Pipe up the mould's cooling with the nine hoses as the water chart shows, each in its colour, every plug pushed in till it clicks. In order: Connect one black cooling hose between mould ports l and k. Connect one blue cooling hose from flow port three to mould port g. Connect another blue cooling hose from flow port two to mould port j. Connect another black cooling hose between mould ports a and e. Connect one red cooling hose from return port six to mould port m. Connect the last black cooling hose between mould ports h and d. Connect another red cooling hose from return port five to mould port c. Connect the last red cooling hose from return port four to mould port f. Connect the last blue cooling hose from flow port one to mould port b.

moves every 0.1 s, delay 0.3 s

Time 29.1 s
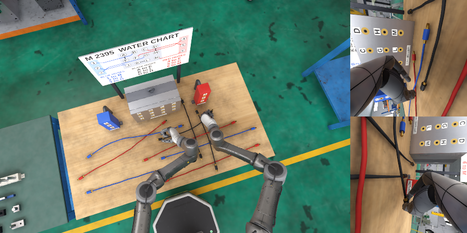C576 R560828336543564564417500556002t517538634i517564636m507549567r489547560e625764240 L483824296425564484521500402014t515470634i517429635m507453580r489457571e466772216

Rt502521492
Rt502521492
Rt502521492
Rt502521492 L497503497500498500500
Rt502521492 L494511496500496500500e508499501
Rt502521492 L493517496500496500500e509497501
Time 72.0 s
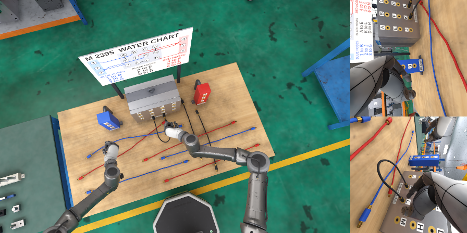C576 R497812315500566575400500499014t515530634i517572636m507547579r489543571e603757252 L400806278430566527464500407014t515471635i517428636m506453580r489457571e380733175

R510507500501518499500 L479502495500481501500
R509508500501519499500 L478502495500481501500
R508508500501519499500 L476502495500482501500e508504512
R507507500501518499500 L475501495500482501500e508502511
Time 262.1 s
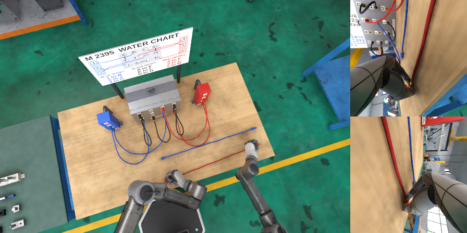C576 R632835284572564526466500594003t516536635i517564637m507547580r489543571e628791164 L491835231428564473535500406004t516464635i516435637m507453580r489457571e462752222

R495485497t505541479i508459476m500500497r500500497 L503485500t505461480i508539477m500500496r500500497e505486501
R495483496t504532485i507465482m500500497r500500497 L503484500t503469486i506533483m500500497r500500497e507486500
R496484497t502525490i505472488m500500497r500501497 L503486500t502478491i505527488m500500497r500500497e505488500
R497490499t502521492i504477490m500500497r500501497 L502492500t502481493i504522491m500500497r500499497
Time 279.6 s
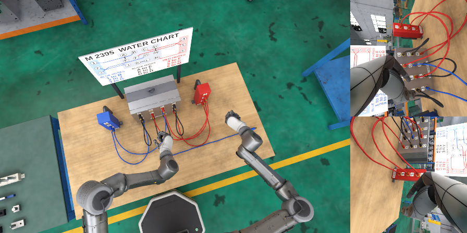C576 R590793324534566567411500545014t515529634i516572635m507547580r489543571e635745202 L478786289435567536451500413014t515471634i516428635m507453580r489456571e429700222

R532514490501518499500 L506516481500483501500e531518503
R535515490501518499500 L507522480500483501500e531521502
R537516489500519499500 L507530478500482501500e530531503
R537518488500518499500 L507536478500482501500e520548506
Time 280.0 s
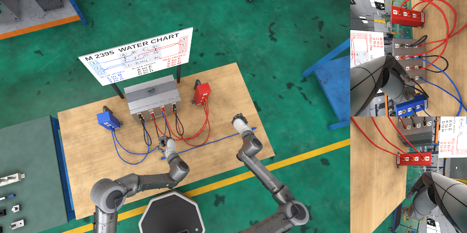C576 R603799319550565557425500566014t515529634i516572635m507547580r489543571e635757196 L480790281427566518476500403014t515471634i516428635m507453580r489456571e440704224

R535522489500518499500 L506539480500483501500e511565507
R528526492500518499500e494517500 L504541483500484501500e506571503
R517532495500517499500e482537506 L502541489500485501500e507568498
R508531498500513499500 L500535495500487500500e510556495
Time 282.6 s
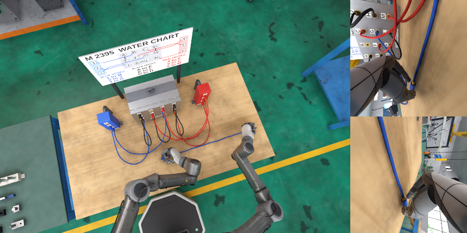C576 R629834311573564522471500596011t515531634i516570636m507547580r489543571e623789192 L485834265427564476531500405012t515469634i516430636m507453580r489456571e455760221

Rt501504500i501493499 L499501498t500497500i501508499
Rt500499500i501494499 Lt501497500
Rt501516494i503481493m500500499r500500499 Lt501486495i503518493m500500499r500500499
R500499498t504532486i507467484m500500496r500500497 L500500498t503470487i506534483m500500496r500500497
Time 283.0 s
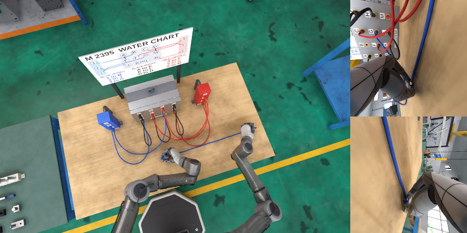C576 R629835311573564522471500596005t516536634i517567636m507547580r489543571e622790192 L485835265427564476531500405006t516465634i517435636m507453580r489456571e455763221

R499497498t506543477i510457474 L500498498t505459478i510544473r500500497
R498494498t505542477m500500496r500500497 L501494499t505460478m500500497r500500497
R497490498t505539480i509460477m500500497r500500497 L502491499t505460478i509543473m500500497r500500497
R497488498t503531486i507466483m500500497r500500497 L502490499t504467484i508538479m500500497r500500497
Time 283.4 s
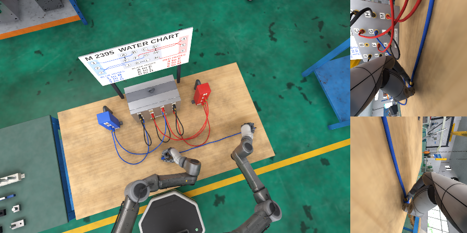C576 R629835311574564522471500596001t517538634i517564636m507547578r489543570e622790192 L485835265427564476531500405002t516463633i517437636m507453578r489456570e455763221

R497490498t502523491i505473488m500500497r500500497 L501491499t502475490i506532485m500500497r500500497
R497494498t502519493i504478491m500500497r500501497 L501494499t501483494i504525490m500500497r500499497
Rt502519493m500500497r500501497 L500497499t501483494i504523490m500500497r500499497
Rt502520492m500500497r500501497 Lt502482493i502523490m500500497r500499497
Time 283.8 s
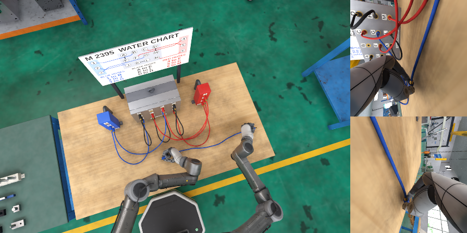C576 R628832311574564522471500596001t517539634i517564636m507547574r489543566e623789192 L486832265427564476531500405001t517461633i517437636m507452574r489456566e455761221

Rt502520492m500500497r500501498 Lt502481493m500500497r500499498
R500498499t502520493m500501498 Lt503480493i499521491m500499497
Rt502520493r500502499 Lt503480493r500498499
Rt502520493
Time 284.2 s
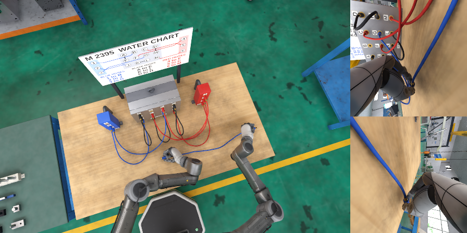C576 R628831311573564522471500596001t516538634i517564636m507547570r489544562e624789192 L486831265427564476531500405002t516464634i522438636m507452570r489455562e455761221

Rt502521493
Rt502521493i504479492
Rt502521492
Rt502521492
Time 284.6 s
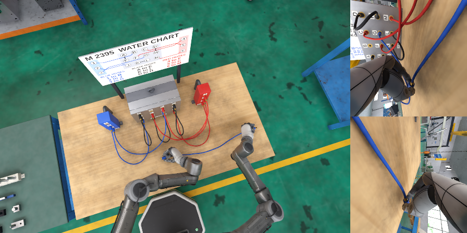C576 R628831311573564522471500596002t516538634i517563636m507548568r489546560e624788192 L486831265427564476531500405003t516464634i520438636m507451567r489453560e455761221

Rt502520492i502478491
Rt502520493
Rt502520493
Rt502520492
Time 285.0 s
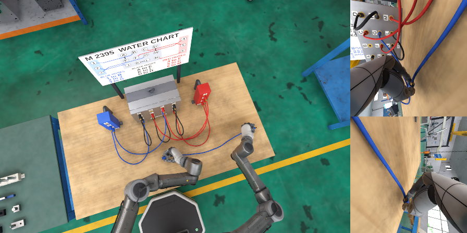C576 R628831311573564522471500596002t517538634i519564636m507548568r489547560e624788192 L486831265427564476531500405003t516464633i520438636m507451567r489453560e455761221

Rt502520492 Lt505479493
Rt502520492 Lt506479493
Rt502520492 Lt506480493
Rt502520493 Lt506480493
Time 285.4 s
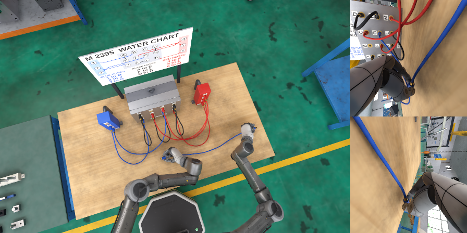C576 R628831311573564522471500596002t516538634i517564636m507548568r489547560e624788192 L486831265427564476531500405003t516464633i520438636m507451567r489453560e455761221

R496489497500497500500t502520493 L498490498500501500500t506480493
R492477495500494500500t502520493 L496477497500504500500t506480493
R486465492500490500500t502522492i504477491 L492466495501507500500t507480493e481474510
R480457490500487500500t502522492 L489459494501509500500t507476491i501524489e479464512
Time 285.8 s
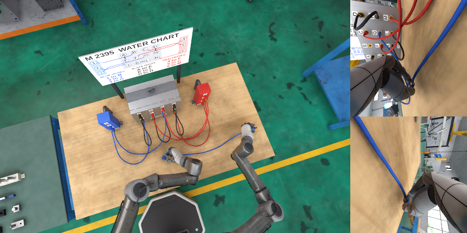C576 R628831311573564522471500596002t517538634i517564636m507548568r489547560e624788192 L486831265427564476531500405003t516464634i520438636m507451567r489453560e455761221

R473457490500486500500t503523491i505475490 L486459495500511500500t508472488i503529486e475460510
R468460490500486500500t503528488i505471486 L483462497499512500500t508468486i503533483e478453508
R464463491500487501500t504532485i507467483e507482499 L481465498499512500500t509464483i506536480e481446505
R461465491500487501500t505536482i508463480e509472503 L480468497500512500500t510460479i509539477e483443502
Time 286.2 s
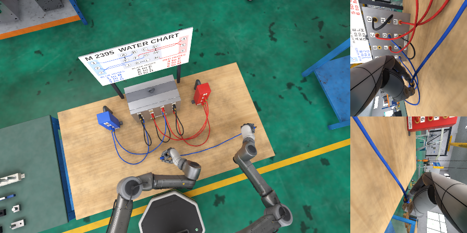C576 R622817308570564532458500591002t516538634i517564636m507548568r489547560e631778189 L483818264425564485521501402003t516464634i520438636m507451567r489453560e446750226

R460466490500487500500t506540479i508460476 L479470498500512500500t510458477i510541475e484445497
R460467490500487500500t506542477i509458474 L478470498499512500500t510458477e478455495
R459468491500486500500t506542477 L477471498499512500500t510459478e471465493
R457470492499486500500t506541477 L476474499500512500500t509460478i510542474e468473492
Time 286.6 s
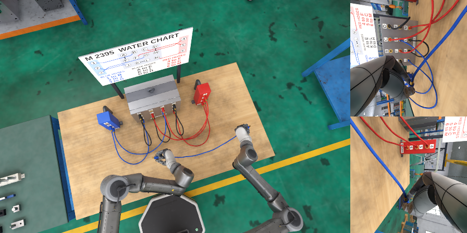C576 R606801305561564546440500580001t517538634i517563636m507548568r489547560e636766188 L475803264424564500501501400002t516463633i517438636m507451567r489453560e436727228

R455473492499487501500t505541478 L476476499500513500500e466476490
R454475492500487501500t505540478 L476478500500513500500e465477488
R454478493500486500500t505540478 L475481500500513500500
R453481493500486500500t505540478 L475483500500513500500e459488485
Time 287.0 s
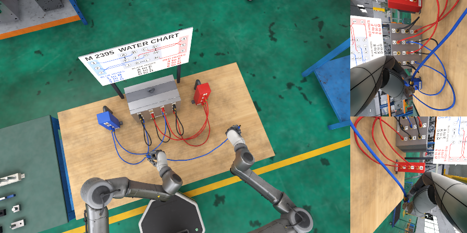C576 R588788302551564558425500566001t517539633i517564636m507548568r489547560e638753191 L466790264425564514482501402002t517462633i517437636m507451567r489453560e423710225

R451484494500487501500t505540478 L474486502500512500500e456494484
R450486495500487501500t505540478 L474489503500512500500
R450489495500487501500t505540478 L474491503500513500500
R450491495500487501500t505540478 L473493502499513500500
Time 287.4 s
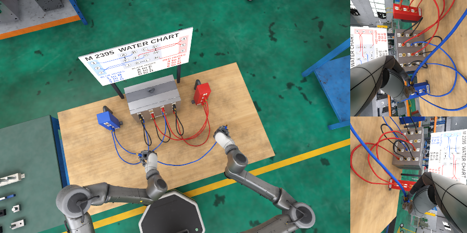C576 R567779300539564567413501550001t517539633i517564636m507548568r489547560e636746198 L455782265429564530462501408001t517462633i517437636m507451567r489453560e406701218

R449493495500487500500t505540478 L473495503500512500500
R449495496500487500500t505540478 L473497503500512499500
R449497497500487501500t505540478 L473498504500512499500e464501473
R449498497500487501500t505540478 L473498505500513500500
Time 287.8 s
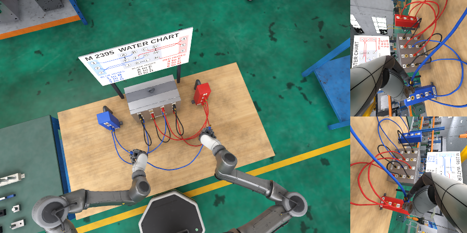C576 R545775298525564573405500532001t517539633i517564636m507548568r489547560e630749210 L445778268436564543445500417001t517462633i517437636m507451567r489453560e388699209

R449498497500487500500t505540478 L473499506500513500500
R449499498499487500500t505540478 L473499506500513499500
R450501500500487501500t505540478 L473500508500513499500
R450503502500487501500t505540478 L473502509500513499500
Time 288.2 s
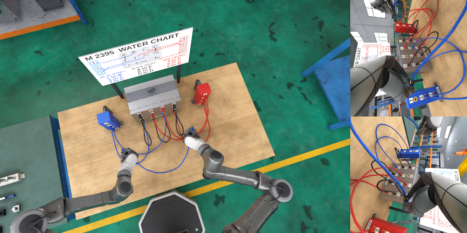C576 R522773297511564576401500514001t517539633i517564636m507548568r489547560e620756224 L434777270445564554430500429001t517462633i517437636m507451567r489453560e372699197

R451506505500487501500t505540478 L473505512500514500500
R453510508500487500500t505540478 L474507516500514500500
R456516514500488500500t505540478 L476512522500514499500
R461521520500489501500t505540478 L478516526500514499500
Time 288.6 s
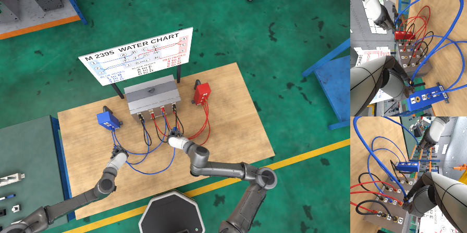C576 R499774298496564577400500494001t517539633i517564636m507548568r489547560e606761236 L423778274457564564417500444001t517462633i517437636m507451567r489453560e359703185

R469524525499491501500t505540478i509457473 L481519529499511499500
R479525528499494501500t505540478 L484521531499507499500
R487521527499497500500t505540478 L489518529499504499500
R493516524499499500500t505540478 L492514525499502499500
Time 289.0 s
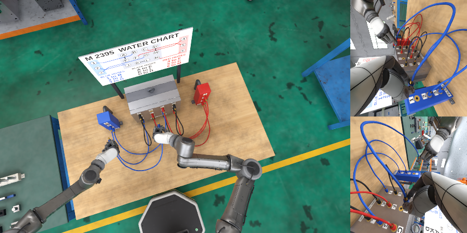C576 R478782304483564574403501476001t517539633i517564636m507548568r489547560e591765245 L413783284471564571407499463001t517461633i517437636m507451567r489453560e352712179

R497509518t505540478 L495508518
R498504512t505540478 L497503511
R499500506t505539479i509457474 L499500506t508465483i509540477
Rt504532485i507463481m500501499r500500499 Lt507472488i507533483m500499499r500500499
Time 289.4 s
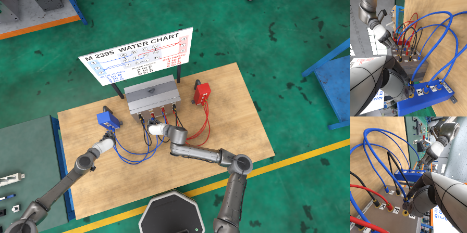C576 R470791316478566572404501471001t517539633i517564636m507548568r489547560e582766250 L407792297478566572404500471001t517461633i517437636m507451567r489453560e354723185

R501499500t503525490i506470486m500501498r500501498 Lt506480493i505526489m500499498r499499498
Rt502518494i504477491 Lt506482494i504522491m500500499r500500499
Rt502519493r499500500 Lt506482494m500501500
Rt502520493i503478491m499500500r500500501 Lt507481493m500501501r500500501
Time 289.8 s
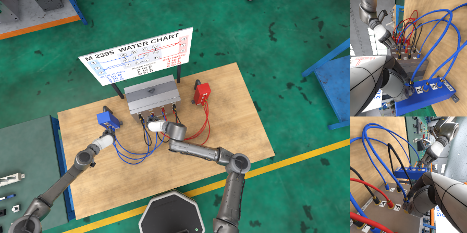C576 R469792320478566572404500471001t517539633i517564636m507549568r489547560e580765251 L406793301478566572404500471002t517462633i517437636m507451567r489453560e355726187

R501500499t502520493 Lt507481493r500500501
Rt503521492m500499501r500500501 Lt507481493
Rt503521493i504479492 Lt507481493m500500501
Rt503521493 Lt507481493
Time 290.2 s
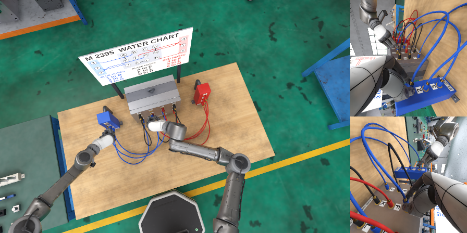C576 R469792320478566572404500471003t516537634i518563636m507549566r489547559e580765251 L406793301478566572404500471003t516463634i517437636m507451567r489453559e355726187

Rt503521493 L501499499t507481493
Rt503520492 Lt507481493
Rt503520492i503478491 Lt507481493
Rt503520492 Lt507481493
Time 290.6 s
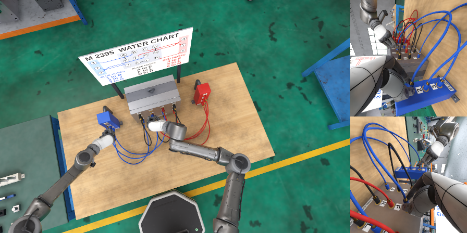C576 R470793320478566572404500471002t516538634i517564636m507548567r489547560e580765251 L406793301478566572404500471003t516463633i517437636m507451567r489453560e355726187

Rt503520493 Lt507481493
Lt507481493
Lt507481493
Lt507481493
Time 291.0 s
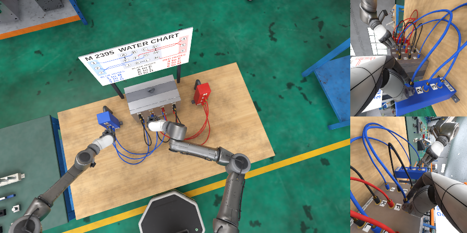C576 R470793320478566572404500471002t516538634i517564636m507548567r489547560e580765251 L406793301478566572404500471003t516463633i517437636m507451568r489453560e355726187

Lt507481493
Lt507481493
Lt507481493
Lt507481493
Lt507481493
R501500500 L501499501t507481493
R501501501499499500500 L502499503t507481493
R500502502 L502500504t507481493
R500500503 L501500503t507481493
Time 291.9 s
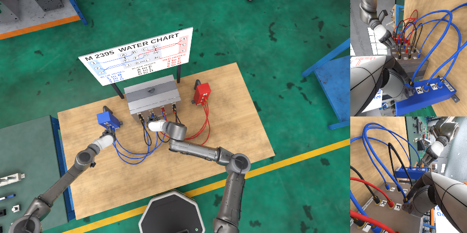C576 R470793320478566572404500471002t516538634i517563636m507548567r489547560e580765251 L406793301478566572404500471003t516463633i517437636m507451568r489453560e355726187

R499499503 L500499503t507481493
R499499502 L500498502t507481493
R499499501 L500499502t507481493
R499498501 L499499502t507481493
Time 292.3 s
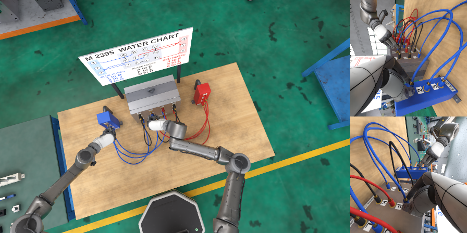C576 R470794321478567571405500470002t516538634i517563636m507548567r489547560e580765251 L407793303478566572404500470003t516463633i517437636m507451568r489453560e356726188

R500498502 Lt507481493
R500499502 L498499502t507477491i505526488
R499499503t504525490i505475489 L497499503t508472489i506530486
R499499504t504529487i506470486 L496499504t508468486i507534483
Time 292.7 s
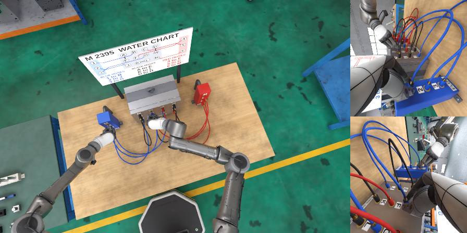C576 R469794323478567571405500470002t516538634i517563636m507548567r489547560e579764252 L406793304478566572404500471003t516463633i517437636m507451568r489453560e357726189

R500499505t505533485i507467483 L496499505t508464483i508537480
R499500506t505537482i508463480 L496499506t509461480i509540476
R500501500t506541478i509458475 L500500500500500500500t509459478i510542474
Rt506542477i509458474
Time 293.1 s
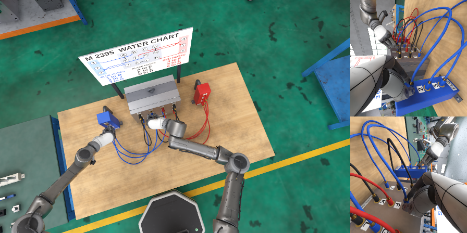C576 R469793323478567571405500470002t517538634i517563636m507548567r489547560e578764252 L406793304478566572404500471002t516463633i517438636m507451568r489453560e357727190

Rt506542477
Rt506541478
R501499499t506541478
Rt506541478 L499499501
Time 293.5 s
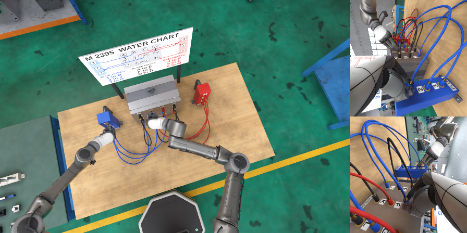C576 R469793323478567571405500470001t517539633i517564636m507548567r489547560e578764252 L406793304479566572404500471002t517462633i517437636m507451568r489453560e357727189

Rt505536482i508461479
Rt504529487i506468484m500501499r500500499
Rt503521492i504475490
Rt503519493i504478491
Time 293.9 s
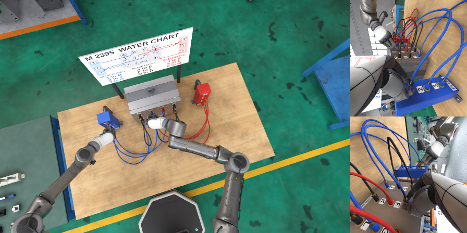C576 R469793323478566571405500470001t517539633i517564636m507548567r489547560e578764252 L406793304479566572404500471001t517462633i517437636m507451568r489453560e357726189

R500499501t503519493 L499499501500499500500
R499499502t503523491i501474488m500500501r500500501
R500499503t503521492i502476490
R500499503t504526489i503472487
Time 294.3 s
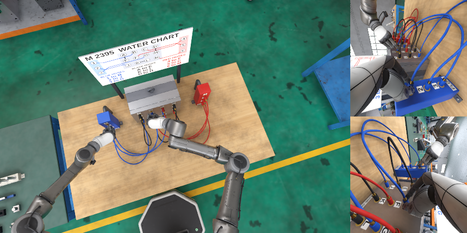C576 R469793324478566571405500470002t517538634i521564636m507549566r489547559e578764252 L406793304479566572404500471001t517462633i517437636m507451568r489453560e357726189

R500499503t505530487i505468484
R499500504t506534484i506464481
R499500504t506538480i507461477
Rt507542477i510458474
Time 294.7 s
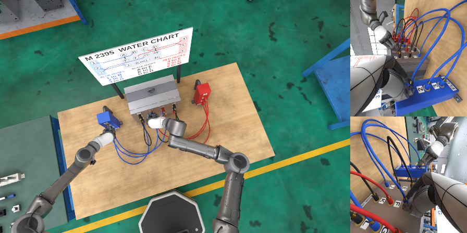C576 R469793324477567571405500470002t517538634i519564636m507549567r489547560e578763252 L406793304478566572404500471001t517462633i517437636m507451568r489453560e357726190

R501499503t507541477 Lt508461479i510543473
Rt507541478
R500499503t507540478m500499500
Rt506539479i510456474
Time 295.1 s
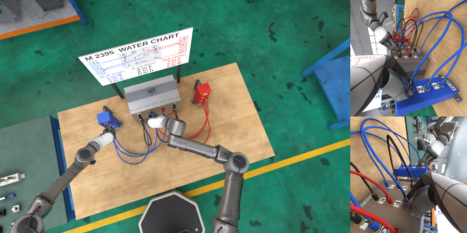C576 R468793325477567571405500470001t517539633i517564636m507549567r489547560e577763252 L406793304478566572404500471001t517462633i517437636m507451568r489453560e357726190

Rt506539479
Rt506539478
Rt506539478 L498499501
Rt506539479
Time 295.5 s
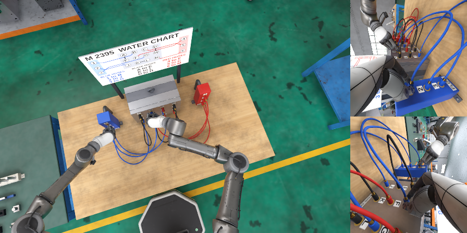C576 R469793325477567571405500470000t517540633i517565636m507549567r489547560e577763252 L406793304478566572404500471001t517462633i517437636m507451568r489453560e357726190

Rt506539479i510456473 L497499501
Rt506538479 L496499501
Rt506538479 L495499501
Rt506538479 L498497500t508465483i509541477
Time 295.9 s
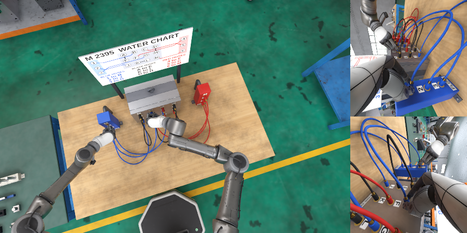C576 R469793325477567571405500470000t517540633i517565636m507548567r489547560e577763252 L406793304478566572404500471001t517461633i517437636m507451568r489453560e357726190

Rt506538479 L499496499t508462480i510544473
Rt506538479 L500496500
Rt506538479 L501497500
Rt506538479 L502499500
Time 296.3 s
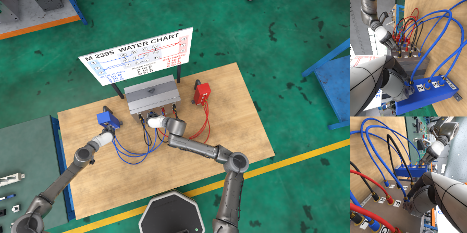C576 R469793325477567571405500470000t517540633i517565635m507548567r489547560e577763252 L405792304478566572404500471001t517461633i517437636m507451568r489453560e357726189

Rt506538479 L503500500
Rt506538479 L503501500
Rt506538479 L502502500
Rt506538479 L501502500
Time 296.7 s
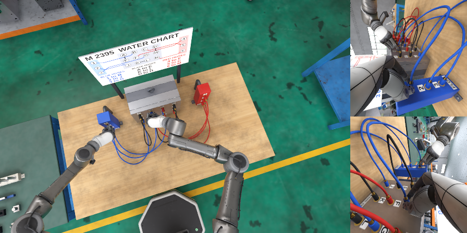C576 R468793325477567571405500470000t517540633i517565635m507548567r489547560e577763252 L406792304478566571404500470001t517461633i517437636m507451568r489453560e357726190

Rt506538479 L501503500
Rt506538479 L500503500
Rt506538479 L499502499
Rt506538479i510455473 L498501499
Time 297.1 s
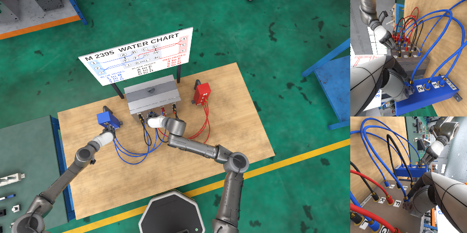C576 R468793325478567571405500470000t517540633i517565635m507548567r489547560e577763252 L406793304478566572405500470001t517461633i517437636m507451568r489453560e357726190

Rt506538479 L497500499t508463481i510543474
Rt506538480 L497498499t507470486i508537480m500500499
Rt505538480 L497498499t507468485i509540478
Rt505538480 L498497499t508463481i510543474
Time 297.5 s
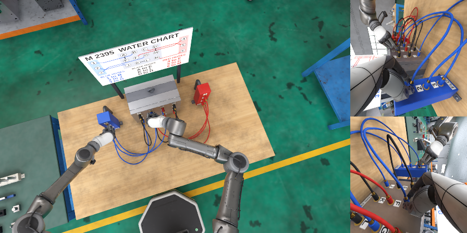C576 R469793325477567571405500470000t517541633i517565636m507548567r489547560e577763252 L405794304478566572404500471001t517461633i517437636m507451568r489453560e357727190

Rt505538480 L499496500t508461480i510544473
Rt505538480 L500497500m500500501
Rt505538480 L500498501
Rt505538480 L498499503t508462480
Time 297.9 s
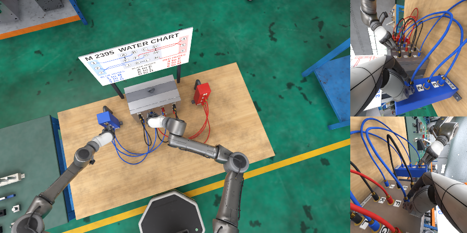C576 R469793325477567571405500470000t517541633i517565636m507548567r489547560e577763252 L405793304478566572404500471002t517462633i517437636m507451567r489453560e356727189

Rt505538480 L497500504
Rt505538480
Rt505538480
Rt505538480 L498499501
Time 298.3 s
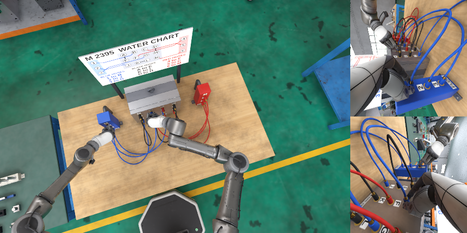C576 R469793325477567571405500470000t517541633i517565636m507548567r489547560e577763252 L405793305478566572404500471001t517461633i517436636m507451568r489453560e357726190

Rt505538480
Rt505538480 L498499502
R501498503t505538480 L497499503
R501498505t505538480 L496499505
